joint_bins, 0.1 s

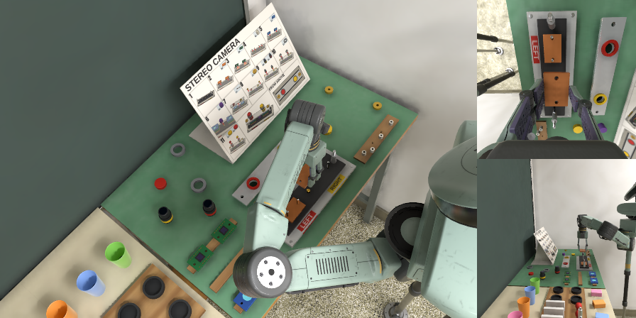R joints -45 111 66 129 59 94 18, 517 -147 947, 0 0 -100, 95 -30 0, 43. Torso joints 589. Base. Camera 323 447 2007, 30 -45 -84, -91 -40 -11

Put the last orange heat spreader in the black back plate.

139 129 131 128 129 124 116 74 128 128 128 128
